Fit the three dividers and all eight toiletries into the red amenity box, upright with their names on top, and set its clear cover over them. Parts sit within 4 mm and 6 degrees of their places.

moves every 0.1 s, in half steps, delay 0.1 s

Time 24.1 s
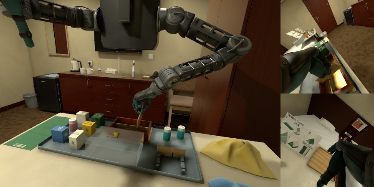C517 R429497322500600500482500402096t515488623i521606624m504606625r487607622e368459410 L502570408493600502598508482000t515460623i524446625m507446625r489456555e609492424

L502510499470496510500
L501524502477496508500
L501528502485498505500
L500520500
hold
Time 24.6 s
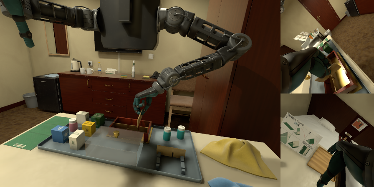C517 R429497322500600500482500402096t515488623i521606624m504606625r487607622e368459410 L502573407486597483598511483000t515460623i524446625m507446625r489456555e611492428

hold
hold
L499502498
L499506496504500499500
L499510496508500499500
L499512496508500499500
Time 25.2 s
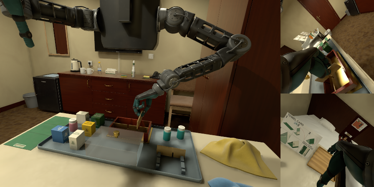C517 R429497323500600500482500402096t515488623i521606624m504606625r487607622e368459410 L501574407486598484598511483000t515460623i524446625m507446625r489456555e610493427

L499512498
L499512498504500499500
L499510498502500499500
L501508496496500501500
L500506500492500501500
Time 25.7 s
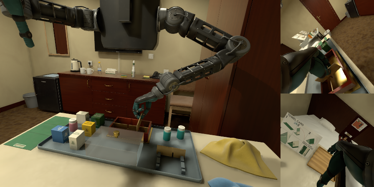C517 R429497322500600500482500402096t515488623i521606624m504606625r487607622e368459410 L501577406487598488598511483000t515460623i524446625m507446625r489456555e609494426

L501508504488500502500
L501508504486500503500i498507498m498510495
L501508504486500503500
L502506506488500502500
L500504506490500501500
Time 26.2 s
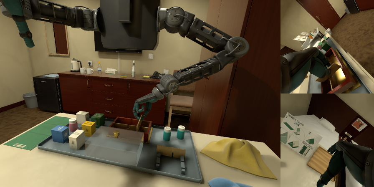C517 R429497323500600500482500402096t515488623i521606624m504606625r487607622e368459410 L502579407485596477598511482000t515460623i524446625m506446625r489456555e610495430

L502504506
L499508504
L500510500
L500512500504500501500
L499512498
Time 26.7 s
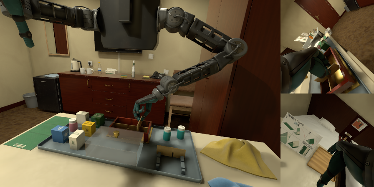C517 R429497322500600500482500402096t515488623i521606624m504606625r487607622e368459410 L502581408484595474598511481000t514460623i524446625m505446625r489456555e610496431

L499512498t500484494
L500512500502500499500
L501512502
L500512500
L500512500
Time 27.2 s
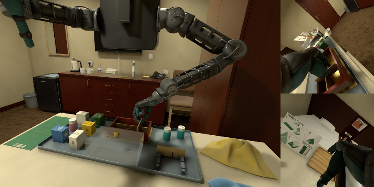C517 R429497322500600500482500402096t515488623i521606624m504606625r487607622e368459410 L502584407484596477598511482000t514460624i523447625m505446625r489456555e609498430

L500512500
L499512498
L499512498
L501510497
hold
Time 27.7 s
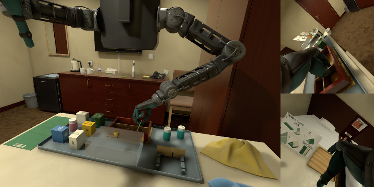C517 R429497322500600500482500402096t515488623i521606624m504606625r487607622e368459410 L501587407484596477598511482000t514460624i523447625m505446625r489456555e608499430

hold
hold
L500500500
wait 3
Lt499487495i499506497m500508495
Lt500495498i500502499m500503498
Lt500501500i500499500m500499500
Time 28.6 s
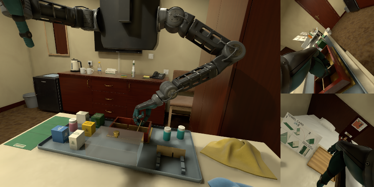C517 R429497322500600500482500402096t515488623i521606624m504606625r487607622e368459410 L502587407485596477598511482000t514460624i524446625m506446625r489456555e608499430

Lt500503500i500497500m500497500
Lt500504500i500496500m500496500
hold
Li500496500m500497500r500501502
Lr500501505
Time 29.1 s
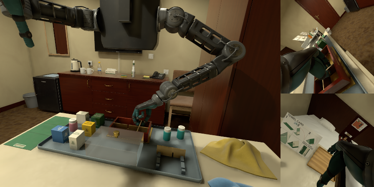C517 R429497322500600500482500402096t515488623i521606624m504606625r487607622e368459410 L502588407485596477598511482009t514465624i524442625m506441625r489457556e608499430

L500498500t501501500
L500478500t501501501m501499501r501501505
L502456499500498500500r501501505
L506440492502488499500
L508440487504476499500t500501500r500501504
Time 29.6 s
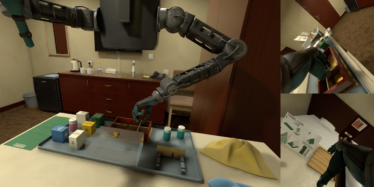C517 R429497322500600500482500402096t515488623i521606624m504606625r487607622e368459410 L502580407485596477598511485012t515466625i524440625m506440626r490459564e610495431

L513450476506468498500r500501502
L518466466506464498500
L522480461506462500500
L522490461506460500500
L521494463506460500500
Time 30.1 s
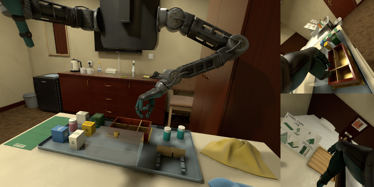C517 R429497322500600500482500402096t515488623i521606624m504606625r487607622e368459410 L507571398494598479598510518013t515467624i524440625m507440626r490459566e613491435

L519496464504462501500
L522498465504462501500
L522500465505460502500
L520500466505460502500
L520500466505462502500
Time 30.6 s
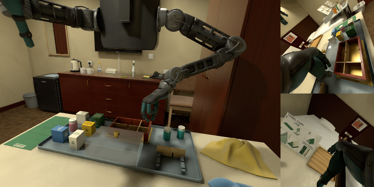C517 R429497322500600500482500402096t515488623i521606624m504606625r487607622e368459410 L513571389499599483585510551013t515467624i524440625m507440626r490459566e613494440

L520500466505462502500
L522500465505462502500
L522500465505462502500
L522500465503462503500
L522500465504462505500
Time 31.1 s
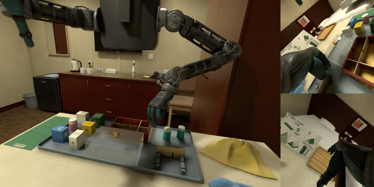C517 R429497322500600500482500402096t515488623i521606624m504606625r487607622e368459410 L518571380501599488562509578013t515467624i524440625m507440626r490459566e611499444

L522502465504462505500
L525504462504462505500
L524508460504462505500
L525518457502462506500
L526530459501464504500
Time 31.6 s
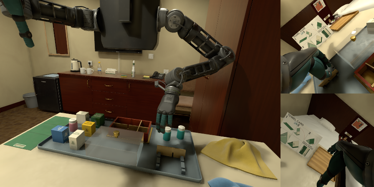C517 R429497322500600500482500402096t515488623i521606624m504606625r487607622e368459410 L525573370499600492531508595013t515467624i524440625m507440626r490459566e607507448

L519540470501474502500
L511542482500488500500
L506530492
L503512497500500500500
L500502500
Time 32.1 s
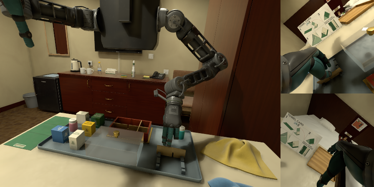C517 R429497322500600500482500402096t515488623i521606624m504606625r487607622e368459410 L528581365498600493520507598013t515467624i524440625m507440626r490459566e602513449

hold
L499502503498500501500
L499514504494500502500
L500530506488500502500
L500538506490500501500
L498534505
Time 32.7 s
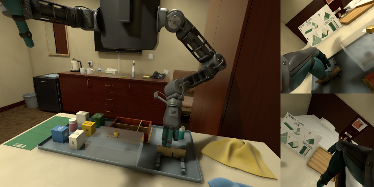C517 R429497322500600500482500402096t515488623i521606624m504606625r487607622e368459410 L528585366497599487520513597013t515467624i524440625m507440626r490459566e600515454

L500520500
L500508500
L500502500
Lt500495500i500504500m500506500
hold
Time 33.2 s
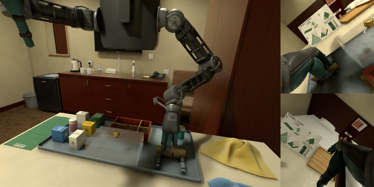C517 R429497323500600500482500402096t515488623i521606624m504606625r487607622e368459410 L527589366497599487520514597012t515467624i524440625m507440626r490459566e599517455

Lt500495500i500504500m500506499
Lt500495500i500505500m500506499
L500496500t500497500m500502500
L500476500t500501500i500505500m500501500
L500452500t501492497i499502499m499504498
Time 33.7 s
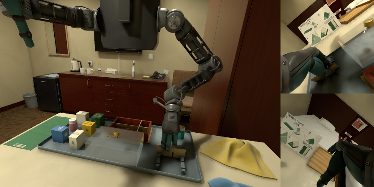C517 R429497322500600500482500402096t515488623i521606624m504606625r487607622e368459410 L527588366497599487520514597002t515462625i524446626m507446626r490459566e600516454

L499430503500508500500t502484494i498505497m499508496r500500497
L494418506501518502500t503477491i498507496m499510494e548438467
L486426515503528501500r500500497
L477442525502536499500t502480492i498509496r500500497
L467464535503540501500
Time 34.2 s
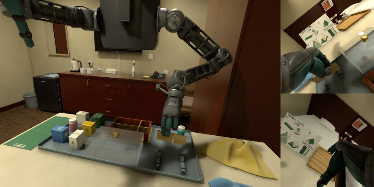C517 R430497322500600500482500402096t515488623i521606624m504606625r487607622e368459410 L525570368495599488534513593000t515460624i524446625m507447625r490459563e610502447

L464480538503540501500r500500497
L466490537503540501500
L464496538503540501500t502481492r500499497
L466498535503540501500
L466498535503540501500
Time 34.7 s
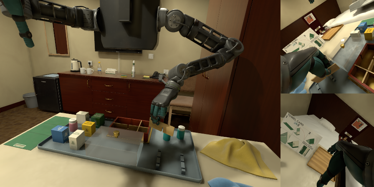C517 R429497322500600500482500402096t515488623i521606624m504606625r487607622e368459410 L516566379491599492565512575000t515460624i524446625m507447625r490459558e613493440

L467500535504540499500m498510495r500499498
L467500535504540499500
L467500535503540501500
L467500535503540501500
L466500535502540499500
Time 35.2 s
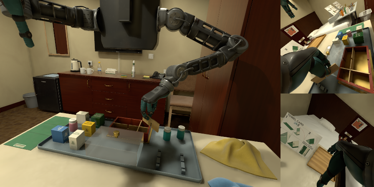C517 R429497322500600500482500402096t515488623i521606624m504606625r487607622e368459410 L507566388490599497588510547000t515460624i524446625m505447625r490458556e612492433

L464500536502540499500
L464500538504542499500
L464500538504542499500
L463500540502540499500
L460502543502540499500
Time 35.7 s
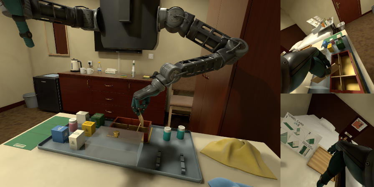C517 R429497322500600500482500402096t515488623i521606624m504606625r487607622e368459410 L498566398491600503599509512000t514460624i524446625m505447625r490458556e607498427

L459510546502540499500
L456520545502538499500
L466532535502526499500
L479540524502514499500t501482493r500499500
L491530511
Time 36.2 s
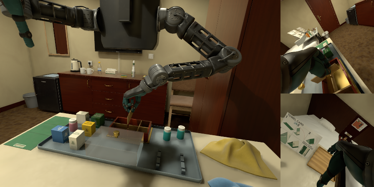C517 R429497322500600500482500402096t515488623i521606624m504606625r487607622e368459410 L488571409493600506598508483000t514460624i524446625m505447625r490458556e599508423

hold
hold
hold
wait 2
L500504500500502500500
L500508500503504501500
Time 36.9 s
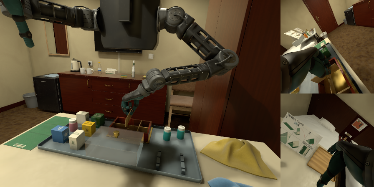C517 R429497322500600500482500402096t515488623i521606624m504606625r487607622e368459410 L488574410493600507598508481000t514460624i524446625m505447625r490457556e598509423

L499512498504502501500
L501512497504500501500
L499512498504500501500
L499512498504500499500
L499510498502500499500
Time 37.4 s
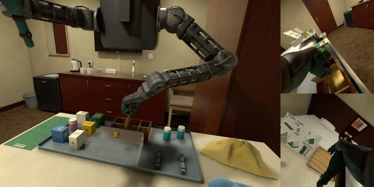C517 R429497322500600500482500402096t515488623i521606624m504606625r487607622e368459410 L488577409493599510598509480000t514460624i524446625m505447625r490457556e597510423

L499506498498500501500
L502506499492500501500
L501508502488500502500
L501508504486500503500
L502506506486500503500
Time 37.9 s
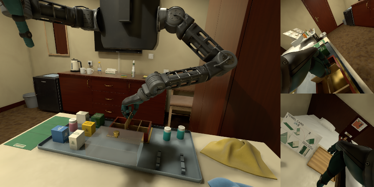C517 R429497323500600500482500402096t515488623i521606624m504606625r487607622e368459410 L488579409492600505598509480000t514460624i524446625m505447625r490457556e597510424

L502504506488500502500
L501504508491500503500
L501506508494500502500
L501508504
L501510502502500499500
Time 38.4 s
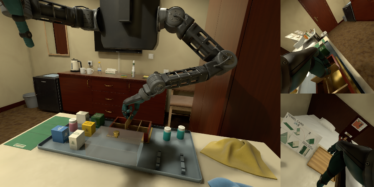C517 R429497322500600500482500402096t515488623i521606624m504606625r487607622e368459410 L488580410490599496597509479000t514460624i524446625m505447625r490457556e599510427

L500512500506500498500
L500512500
L500514500t501482493m500511494
L499512503
L501512502
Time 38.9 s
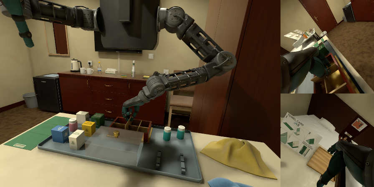C517 R429497322500600500482500402096t515488623i521606624m504606625r487607622e368459410 L488584410491600499597508479000t514460624i523446625m505447625r490457556e597511426

L501512502
L500514500
L500512500
L500512500
L500512500
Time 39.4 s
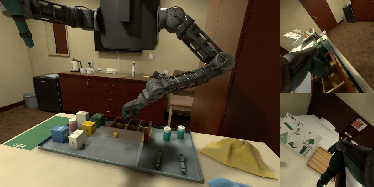C517 R429497322500600500482500402096t515488623i521606624m504606625r487607622e368459410 L488587410491600499597508479000t513460624i523446625m505447625r490457556e597512427

L500510500
L500506500
hold
hold
L500500500
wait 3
Lt501486495i498507498m501509496
Lt500495498i499502499m500503498
Lt500501500i500499500m499499500
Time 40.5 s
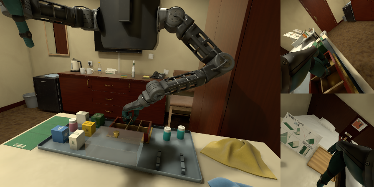C517 R429497322500600500482500402096t515488623i521606624m504606625r487607622e368459410 L488588410491600499597508479000t514461624i523446625m506446625r490457556e596513427

Lt500503500i501497500m499497500
Lt500504500i501495500m499495500
Li500496500
Lt500503500i500498500m500497500r500501502
Lt501502500i500499500m501498500r500502506
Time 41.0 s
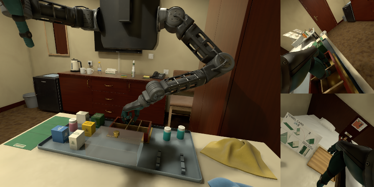C517 R429497322500600500482500402096t515488623i521606624m504606625r487607622e368459410 L488588410491600499597508479010t513465624i524441625m504441625r490457556e596513427

L500496500t501506500i500494500m502494500r500503507
L500476500t501517500i500483500m502483500r500502506
L499454498r500501504
L490436491t501511500r500500503
L477430483501500497500
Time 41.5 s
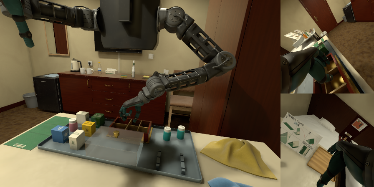C517 R429497323500600500482500402096t515488623i521606624m504606625r487607622e368459410 L487580410491600499597508479042t515482624i524425625m506425625r490460565e598511426

L450444466
L427464449501500497500
L411482440501500497500
L408492436501500497500
L408500436499498496500
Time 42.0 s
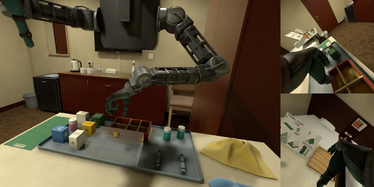C517 R429497322500600500482500402096t515488623i521606624m504606625r487607622e368459410 L469571397494600500598506479044t515483624i524424625m506424625r490460566e581519414

L408502436499498496500
L406500437
L406500437499500498500
L411506438499498496500
L417512444
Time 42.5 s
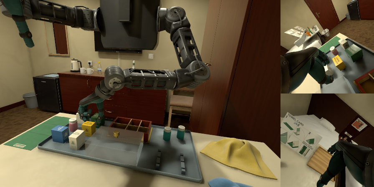C517 R429497322500600500482500402096t515488623i521606624m504606625r487607622e368459410 L445572380497600500598503481044t515483624i524424625m506424625r490460566e554523403

L439524460499500498500
L466530476500500500500
L488522489
L497508497
hold
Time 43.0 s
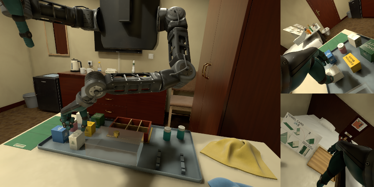C517 R429497322500600500482500402096t515488623i521606624m504606625r487607622e368459410 L436577374498600500598502481044t515483624i524424625m506424625r490460566e542522400

hold
L500516500
L500532500
L498538501
L499532503
L500520500
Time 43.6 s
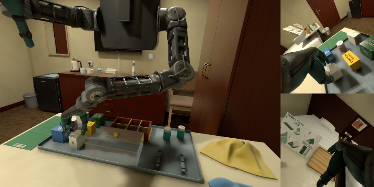C517 R429497323500600500482500402096t515488623i521606624m504606625r487607622e368459410 L435583374498600500598502481044t515483624i524424625m506424625r490460566e541524402

hold
hold
Lt500494500i500504500m500505500
hold
Lm500505500
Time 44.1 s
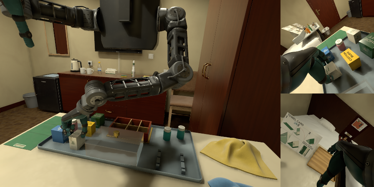C517 R429497322500600500482500402096t515488623i521606624m504606625r487607622e368459410 L435584374498600500598502481037t515479624i524427625m506427625r490460566e541524402

Lt500496500i500504500m500505500
Lt500496500m500505500
Lt500501500i500504500m500500499
Lt500497499i499500500m500502499
Lt501489498i499502500m500504499r500500498
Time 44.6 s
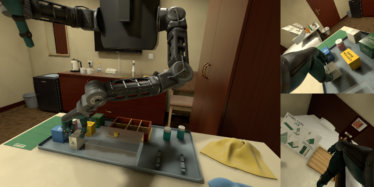C517 R429497322500600500482500402096t515488623i521606624m504606625r487607622e368459410 L435584374498600500598502481033t515478625i524430625m506430625r490460566e541524402

Lt501482496i499505499m500508498r500500497
Lt501482496i500507499
L500496500i500509498m499510497r500500497
L500476500r500500497
L502452499
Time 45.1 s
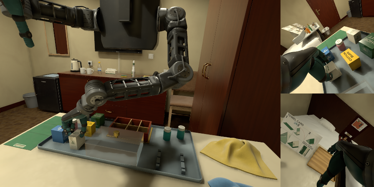C517 R429497323500600500482500402096t515488623i521606624m504606625r487607622e368459410 L436583374498600500598502481030t515475624i524430625m506431625r490460561e541524402

L506426504r500500497
L515416514
L538428531
L561452547r500499498
L578478562
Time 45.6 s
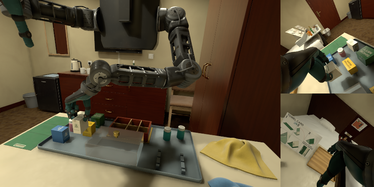C517 R429497322500600500482500402096t515488623i521606624m504606625r487607622e368459410 L443565380497600499598503481030t515475624i524431625m506431625r490459558e552521401

L585492568
L586498570r500499499
L586500570
L586502570
L587504569r499499499
